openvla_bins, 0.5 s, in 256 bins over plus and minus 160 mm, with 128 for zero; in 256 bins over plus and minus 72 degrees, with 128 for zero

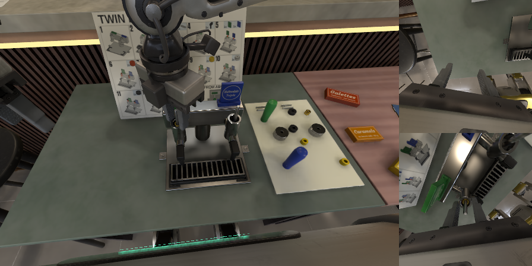R -49 -30 347, 0 57 82, 77 52 -36, 29. L -302 -22 281, 0 57 82, 97 20 -14, 59. Base. Head -6 55. Camera 428, 0 -57 -82

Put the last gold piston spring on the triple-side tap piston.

128 124 121 128 128 128 68 128 128 128 128 128 128 138 128 128 128 128 128
